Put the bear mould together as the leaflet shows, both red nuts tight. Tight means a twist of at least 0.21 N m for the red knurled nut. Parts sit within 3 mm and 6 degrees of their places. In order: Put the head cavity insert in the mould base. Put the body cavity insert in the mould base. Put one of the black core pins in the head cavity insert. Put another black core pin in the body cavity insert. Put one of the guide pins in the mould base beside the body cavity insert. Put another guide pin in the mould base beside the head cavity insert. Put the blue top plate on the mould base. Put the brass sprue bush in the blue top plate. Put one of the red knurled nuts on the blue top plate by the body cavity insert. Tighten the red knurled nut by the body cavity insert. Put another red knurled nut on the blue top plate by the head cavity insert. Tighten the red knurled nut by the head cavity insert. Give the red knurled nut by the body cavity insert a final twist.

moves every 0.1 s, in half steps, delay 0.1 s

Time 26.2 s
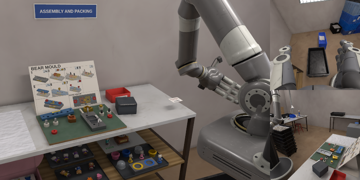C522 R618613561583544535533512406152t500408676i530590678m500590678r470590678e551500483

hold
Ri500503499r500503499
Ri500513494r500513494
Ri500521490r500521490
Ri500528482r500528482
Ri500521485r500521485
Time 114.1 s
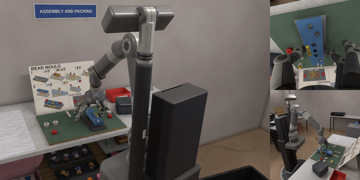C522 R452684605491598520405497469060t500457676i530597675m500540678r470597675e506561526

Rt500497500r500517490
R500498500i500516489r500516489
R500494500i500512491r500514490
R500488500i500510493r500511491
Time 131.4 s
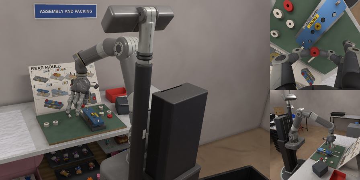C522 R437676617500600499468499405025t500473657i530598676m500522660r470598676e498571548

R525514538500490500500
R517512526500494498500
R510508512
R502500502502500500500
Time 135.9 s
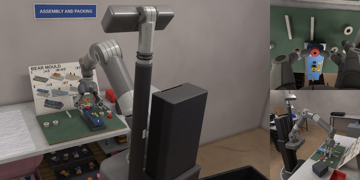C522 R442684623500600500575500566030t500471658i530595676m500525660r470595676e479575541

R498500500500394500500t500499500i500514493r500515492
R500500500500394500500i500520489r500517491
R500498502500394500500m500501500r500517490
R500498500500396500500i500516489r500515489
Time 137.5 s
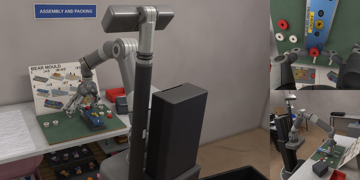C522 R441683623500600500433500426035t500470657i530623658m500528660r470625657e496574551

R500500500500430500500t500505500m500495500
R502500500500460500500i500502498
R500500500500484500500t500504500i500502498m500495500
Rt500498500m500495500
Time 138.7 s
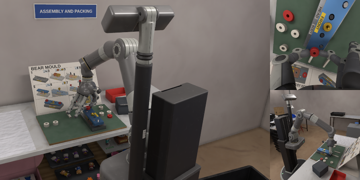C522 R441684623500600500423500436024t500474657i530612668m500521659r470613666e494574550

R500500500500606500500i500495503r500492505
R500500500500606500500i500493504r500492505
R500500500500606500500i500493504r500492505
R500500500500604500500r500493504
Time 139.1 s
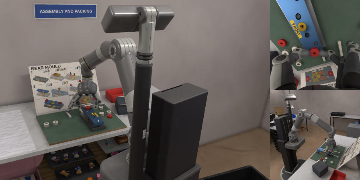C522 R441684623500600500401500512024t500474657i530604672m500521659r470604672e490574548

R500500500500604500500
R500500500500606500500i500497501
R500500500500606500500
R500500500500606500500i500497501r500498501
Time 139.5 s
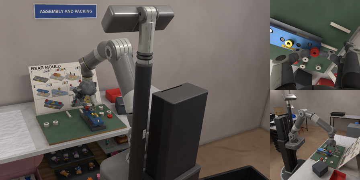C522 R441684624500600500441500580024t500474657i530599675m500521660r470599675e486574545

R500500500500604500500i500496501
R500500500500604500500
R500500500500606500500
R500500498500606500500
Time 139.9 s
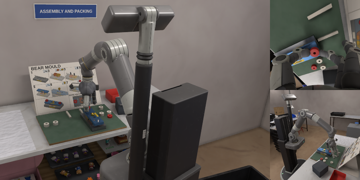C522 R441684624500600500517500598024t500474657i530594676m500521659r470597676e481575543

R500500498500604500500
R500500498500604500500
R500500498500604500500t500504499m500492497
R500500500500578498500t500502499m500496499
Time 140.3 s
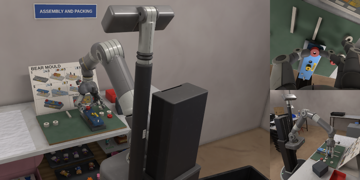C522 R442684623500600499583501555024t500474657i530594676m500522660r470597676e476576540

R500500500500540498500t500499500m500501500
R500500500502482500500t500498500m500502500
R500500500502426500500t500497500m500503500
R500500502500398500500t500496500m500503499
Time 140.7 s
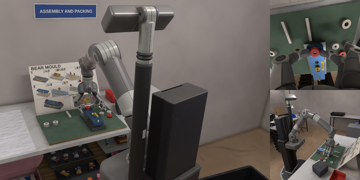C522 R442684623500600500589500546028t500473657i530594676m500524660r470597676e477575540

R498500502498392500500i500502499m500503500r500502499
R500500500500394500500t500498500i500509496r500508496
R500500500500396500500i500519490r500516491
R500498500500396500500i500518490m500501500r500516490
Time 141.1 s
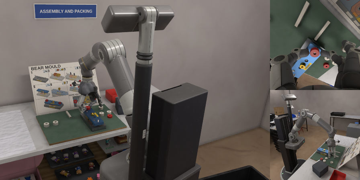C522 R441684623500600500527500596034t500470657i530599674m500527660r470601674e482574543

R498500502500394500500t500500501i500516489r500512491
R500500500500394500500i500513490r500506495
R500500500500394500500i500511492r500507495
R500500498500396500500i500507495
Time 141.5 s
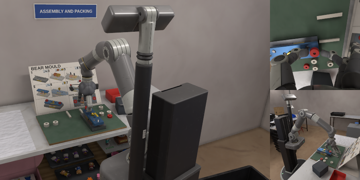C522 R441684624500600500449500586035t500470658i530619661m500528660r470612668e487574546

R500500498500396500500i500503497
R500500500500394500500i500501499r500505496
R500500500500394500500r500505496
R500498498498396500500r500505496
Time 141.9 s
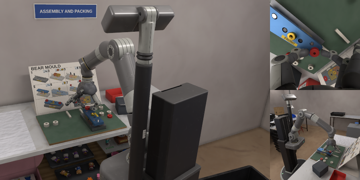C522 R441684623500600500402500521035t500470658i530624657m500528660r470617663e491573548

R500498498500396500500r500505496e510502508
R500500500500396500500r500505496
R498500498500394500500
R502500500500396500500
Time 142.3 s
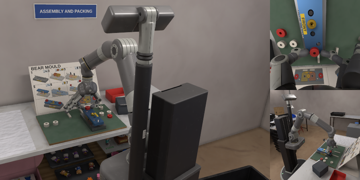C522 R441684623500600500417500444035t500470658i530625657m500528660r470623658e495574550

R502500500500400500500t500502500m500498500
R500500500500424500500t500505500m500495500
R500500500500456500500t500505500
R500500500500482500500t500504500m500495500
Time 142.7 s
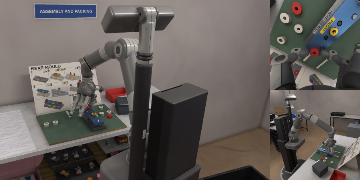C522 R441684623500600500468500405030t500472658i530625657m500525660r470623659e497574552

Rt500498500m500495500
R498500500500500500500t500499500m500499500
Rt500501498i500497502m500496498r500501499
R500502500t500505497i500493506m500494496r500497503
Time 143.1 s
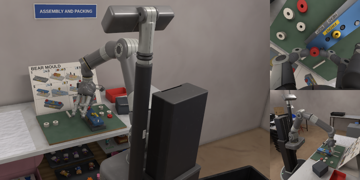C522 R441684623500600500473500404027t500472658i530625657m500522660r470623659e498574552

R500502500500530500500t500506497i500493506m500492496r500493506
R500500500500572500500i500492506r500490508
R500500500500598500500t500506498i500492506m500491497r500491507
R500500500500604500500i500492506r500492505
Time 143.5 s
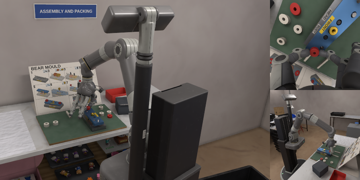C522 R441684623500600500441500419024t500473657i530616664m500521659r470615665e495574551

R500498500500606500500t500506498i500492505r500495504
R500500500500606500500i500492505r500496503
R500500500500606500500i500492505r500493504
R500500500500606500500i500492505r500496502
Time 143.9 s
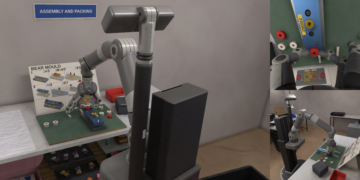C522 R441684623500600500401500488024t500474657i530607670m500521659r470609670e491574549

R500500500500604500500i500492505r500499500
R500500500500604500500i500493503r500497501
R500500500500606500500r500495503
R500500500500606500500
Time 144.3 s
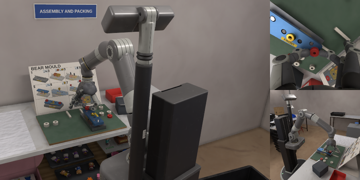C522 R441684624500600500430500571024t500474657i530597675m500521659r470603673e487574546

R500500500500606500500i500497501r500495503
R500500498500606500500i500498501r500498501
R500500498500604500500
R500500498500604500500
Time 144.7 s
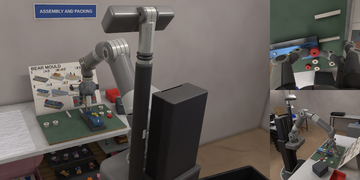C522 R442684624500600500493500600024t500474657i530595676m500521660r470599675e483574543

R500500500500606500500
R498500498500606500500r500499500
R498500498500604500500
R500500498500604500500r500499500
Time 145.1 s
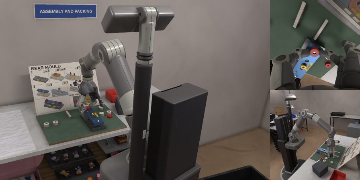C522 R442684623500600500568500574024t500474657i530595676m500521660r470598675e478575540

R498500500500584500500t500502499m500496498e472508486
R498500500500548500500t500499500m500499500r500501500
R498500500500494500500t500498500m500501500
R500500500500436500500t500497500m500502500
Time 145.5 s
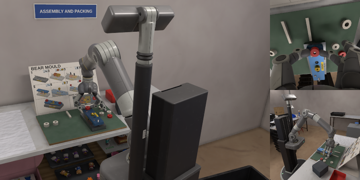C522 R442684623500600500595500532026t500474658i530595676m500523660r470598675e475576539

R500500502500402500500t500495500m500503499
R500500502500392500500m500503500
R500500502500392500500t500498500
R500500500500394500500i500512494m500503500r500511494
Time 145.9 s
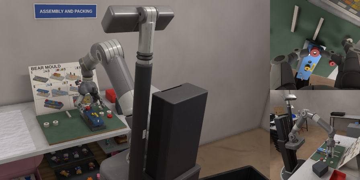C522 R441684623500600500549500587033t500469657i530595676m500526660r470599675e480575542

R500500500500396500500i500520489m500502500r500515491
R500500500500394500500i500520488r500514491
R500498500500394500500i500517488r500510493
R498498500500394500500i500512491r500510492
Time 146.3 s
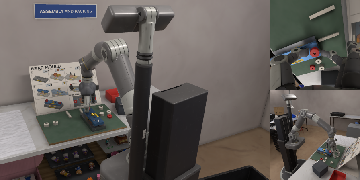C522 R441684623500600500471500596035t500469657i530613666m500528660r470613667e485574545

R498500500500396500500i500509493r500510492
R500502500500396500500r500506495
R500500500500396500500i500502498r500505496
R500500498500394500500r500504497
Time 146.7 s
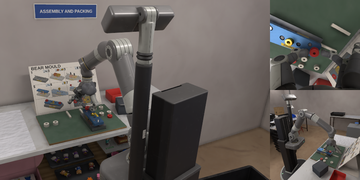C522 R441684623500600500411500545035t500469657i530624658m500528660r470622660e489574547

R500500498500394500500
R500500498500396500500
R500500500500396500500
R500500500500396500500
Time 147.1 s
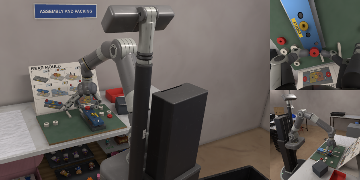C522 R441684623500600500406500466035t500469657i530625657m500528660r470624657e494574550

R502500500500396500500
R502500498500398500500
R500500498500418500500t500505500m500495500
R500500500500450500500
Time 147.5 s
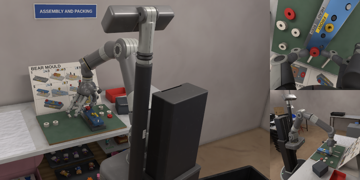C522 R441684623500600500457500410035t500469657i530625657m500528660r470625657e498574552

R500500500500476500500
Rt500499500m500495500
Rm500495500
Rm500499500
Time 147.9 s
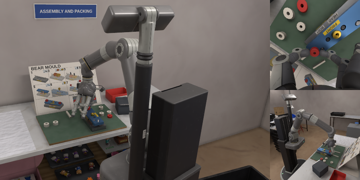C522 R441684623499600500473500404027t500472658i530625657m500523660r470625657e498574553

Rt500502499i500498502m500498498r500498502
R500500502500524500500t500505498i500493506m500495497r500493506
R500500502500566500500t500506498m500491496
R500498500500596500500i500492506r500492506
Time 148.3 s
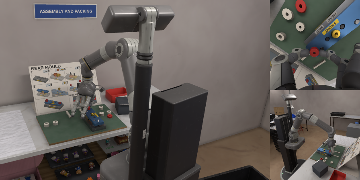C522 R441684623500600500459500409026t500473657i530621660m500522659r470621660e497574552

R500498500500606500500t500506498i500492506m500490496r500492506
R500498502498606500500i500492506r500492506
R500498502498606500500i500492505r500492505
R500500500500606500500t500506498i500492505r500492505
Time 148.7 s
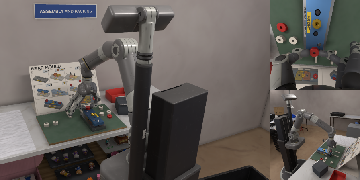C522 R441684623500600499406500466024t500473657i530612667m500521660r470612667e493574550

R500498500502606500500i500492505r500492505
R500498500500606500500i500492505r500492505
R500500500500606500500i500492505r500492505
R500500500500604500500
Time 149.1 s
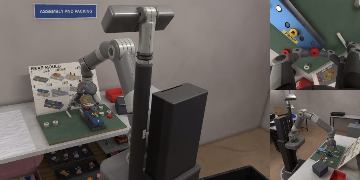C522 R441684624500600500411500545024t500473658i530603673m500521660r470603673e489574547

R500498498500604500500
R500500498500606500500
R500500498500606500500e473502482
R500498498500606500500
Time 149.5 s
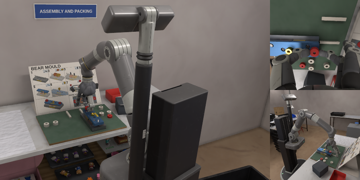C522 R441684624500600500471500596024t500474658i530599675m500521660r470598675e484574544

R500498498500604500500
R500500498500604500500
R500500498500606500500
R498498498500606500500
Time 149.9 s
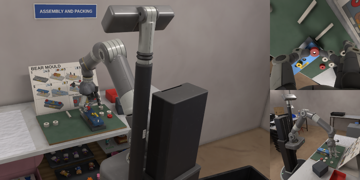C522 R442684624500600500550500587024t500474658i530598675m500521660r470598675e479575541

R498498498500606500500
R498500498500586498500t500503499m500495498
R498498500500552498500t500499500m500499500
R498498500500500500500t500498500m500501500
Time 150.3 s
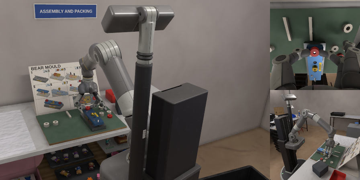C522 R442684623500600500594500534025t500474658i530598675m500522660r470598675e474576539

R500500500500440500500t500497500m500502500
R500500502500404500500t500496500m500503499
R500500502500394500500t500496500m500503499
R500500500500394500500t500498500m500503499
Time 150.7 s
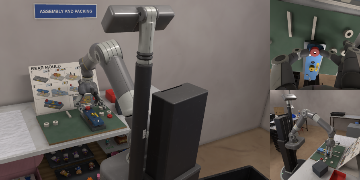C522 R441684623500600500568500574031t500471658i530598675m500525660r470598675e479575541

R500500500500394500500i500510494m500503500r500510494
R500500500500394500500i500515491r500515491
R500498502500394500500i500516490r500520487
R500498500500394500500i500514490r500515490
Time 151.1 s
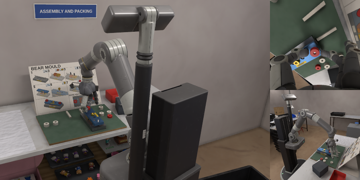C522 R441684623500600500492500600035t500469657i530609669m500528660r470609669e484574544

R498500500500396500500i500511491r500511491
R498502500500396500500i500510492
R500500500498396500500r500505496
R502500498498394500500
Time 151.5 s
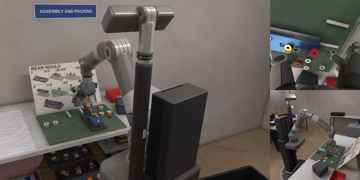C522 R441684623500600500422500563035t500469658i530622659m500528660r470619662e488574547

R500500498500396500500i500501499
R498500498500396500500r500503497
R500500500500394500500
R502500500500394500500
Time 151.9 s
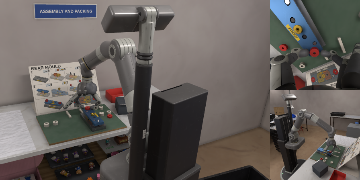C522 R441684623500600500401500487035t500469658i530624657m500528660r470624658e493574550

R500500498500396500500
R500500498500398500500
R502500500500398500500
R502500500500414500500t500505500m500495500
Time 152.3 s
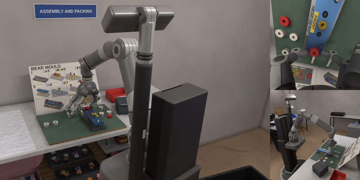C522 R441684623500600500440500420035t500469658i530625657m500528660r470625657e497574552

R500500500500446500500
R498500500500474500500m500495500
R500500500t500499500m500495500
Rm500495500
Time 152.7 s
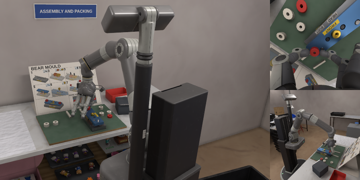C522 R441684623500600500473500404028t500473658i530625657m500524660r470625657e498574553

Rt500500499i500499501m500497498r500499501
Rt500504498i500495505m500495497r500493506
R500500502500520500500t500504499i500493506m500497498
R500500502500560500500i500492506r500493506
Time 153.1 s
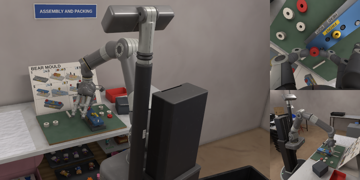C522 R441684623500600500467500406026t500473657i530621661m500522660r470620661e498574553

R500500500500590500500t500504499i500492506m500495498r500492506
R500498500500602500500i500495504m500494498r500492506
R500498500500606500500i500497502m500493497r500492506
R500500500500606500500t500505499m500492497r500492505
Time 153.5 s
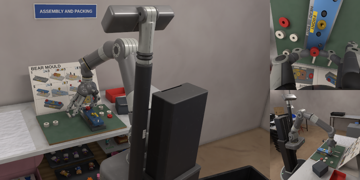C522 R441684623500600500412500453025t500473657i530610669m500522660r470612667e494574550

R500500500500606500500t500505498i500499501m500491496r500492505
R500500500500606500500t500506498i500497502r500493504
R500500500500606502500t500506498i500496502m500490496r500493504
R500498500500604502500i500498501r500494503
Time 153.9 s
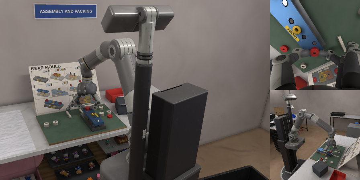C522 R441684623500600500405500532025t500474657i530607671m500522660r470603673e490574548

R500498500500604500500i500498501
R500500500500606500500i500496502r500496502
R500500500500606500500e475502484
R500500500500606500500r500496501
